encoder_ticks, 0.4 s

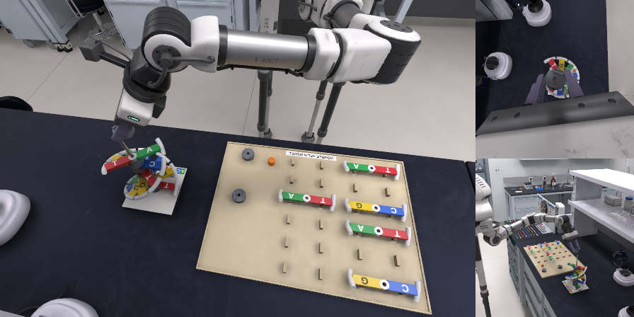R joints -20 100 76 92 76 63 3, 738 -381 298, 13 -63 -76, -98 -21 1, 38. Torso joints 677. Base. Camera 1009 -79 668, -52 -14 -84, -17 98 -6
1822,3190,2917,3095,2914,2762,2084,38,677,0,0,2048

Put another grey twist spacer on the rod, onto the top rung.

1864,3195,2931,3068,2926,2752,2071,28,677,0,0,2048
